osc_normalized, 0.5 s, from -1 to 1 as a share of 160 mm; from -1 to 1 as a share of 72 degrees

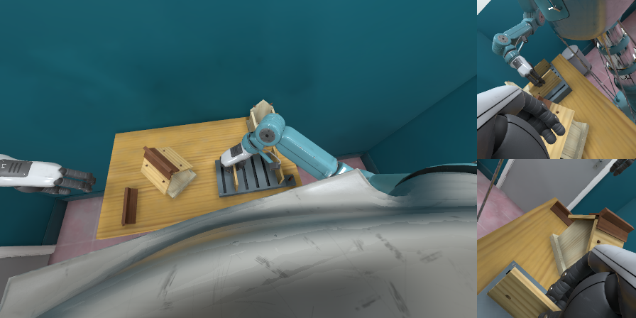R 321 -69 96, 0 1 -100, 14 99 1, 5, tips 15 34 125, 21 54 126, 4 54 126. L 327 338 239, 0 0 -100, 10 99 0, 38, tips 15 -20 124, 21 -73 125, 4 -73 125. Base. Camera 95 -18 652, 42 -13 -90, -29 -96 0

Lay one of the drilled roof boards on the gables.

[0.055, -0.152, 0.509, -0.075, 0.017, 0.000, 1.00, 0.011, 0.094, -0.031, -0.005, -0.055, -0.019, 0.006, -0.010, -0.017, 0.000, 0.000, 0.000, 0.000, 0.000, 0.000, 0.21, 0.000, 0.000, 0.000, 0.000, 0.000, 0.000, 0.000, 0.000, 0.000, 0.000, 0.000, 0.000]
